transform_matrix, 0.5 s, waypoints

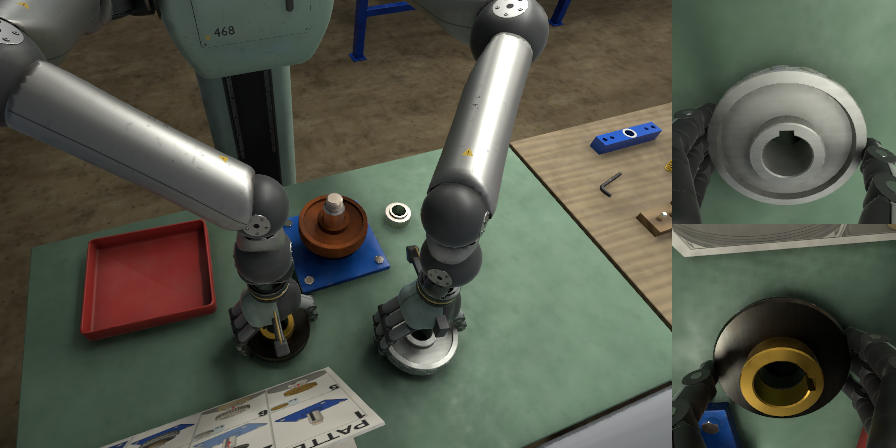R 545 -102 23, -1 -1 -100, 0 -100 1, 109, tips 0 -65 145, 23 57 147, 0 62 146, -23 56 147. L 639 124 36, 0 1 -100, 20 98 1, 126, tips 0 76 144, 23 -63 147, 0 -68 146, -23 -65 147. Base. Camera 855 -131 716, -56 24 -80, 35 94 4
right matrix: 1.000 0.001 -0.012 0.545 0.001 -1.000 -0.007 -0.102 -0.012 0.006 -1.000 0.023; gripper: 0.109; thumb: 0.000 -0.065 0.145; index: 0.023 0.057 0.147; middle: 0.000 0.062 0.146; ring: -0.023 0.056 0.147
left matrix: -0.980 0.200 0.002 0.639 0.200 0.980 0.010 0.124 0.000 0.010 -1.000 0.036; gripper: 0.126; thumb: 0.000 0.076 0.144; index: 0.023 -0.063 0.147; middle: 0.000 -0.068 0.146; ring: -0.023 -0.065 0.147
base: 0.000 0.000 0.000

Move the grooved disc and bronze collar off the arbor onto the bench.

right matrix: 1.000 0.000 -0.008 0.543 0.000 -1.000 -0.003 -0.102 -0.008 0.003 -1.000 0.021; gripper: 0.095; thumb: 0.000 -0.032 0.148; index: 0.023 0.037 0.147; middle: 0.000 0.041 0.148; ring: -0.023 0.036 0.147
left matrix: -0.994 0.109 -0.001 0.635 0.109 0.994 -0.001 0.120 0.000 -0.001 -1.000 0.039; gripper: 0.112; thumb: 0.000 0.044 0.152; index: 0.023 -0.047 0.149; middle: 0.000 -0.047 0.150; ring: -0.023 -0.052 0.149
